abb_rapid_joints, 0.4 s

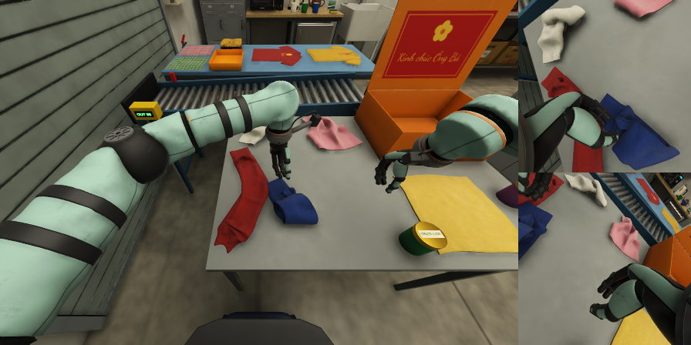R joints 122 97 -111 123 -112 72 -150, 467 -316 119, -31 0 -95, 95 0 -31, 20, tips 13 23 105, 18 56 105, 4 56 105. L joints 101 20 -68 64 128 -114 124, 525 -75 88, -62 -25 -74, -69 -28 67, 19, tips 13 -23 105, 18 -55 105, 3 -55 106. Torso joints 149. Base. Head 0 36. Camera 213 -2 474, 64 0 -77, 0 -100 0
T_ROB_R: MoveAbsJ [122.2,97.3,-110.9,122.8,-112.1,71.7,-149.7], vmax, fine, tool0;
T_ROB_R: g_MoveTo 20.3;
T_ROB_R: Set_thumb [12.8,22.9,104.6];
T_ROB_R: Set_index [17.9,55.8,105.3];
T_ROB_R: Set_middle [3.7,55.7,105.4];
T_ROB_L: MoveAbsJ [101.1,19.8,-68.4,64.1,127.5,-114.0,124.3], vmax, fine, tool0;
T_ROB_L: g_MoveTo 19.4;
T_ROB_L: Set_thumb [12.8,-23.4,104.5];
T_ROB_L: Set_index [17.6,-55.4,104.9];
T_ROB_L: Set_middle [3.4,-55.4,105.8];
Set_torso [149.3];
Set_base [0.0,0.0,0.0];
Set_head [0.1,35.6];

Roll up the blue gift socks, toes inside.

T_ROB_R: MoveAbsJ [121.9,97.1,-111.0,122.7,-112.1,71.4,-149.5], vmax, fine, tool0;
T_ROB_R: g_MoveTo 20.2;
T_ROB_R: Set_thumb [12.9,22.1,104.6];
T_ROB_R: Set_index [17.9,56.2,105.6];
T_ROB_R: Set_middle [3.7,55.6,105.4];
T_ROB_L: MoveAbsJ [100.6,20.9,-68.1,71.8,123.0,-114.0,128.7], vmax, fine, tool0;
T_ROB_L: g_MoveTo 38.8;
T_ROB_L: Set_thumb [12.8,-13.3,104.5];
T_ROB_L: Set_index [17.6,-65.4,104.9];
T_ROB_L: Set_middle [3.4,-65.4,104.8];
Set_torso [150.6];
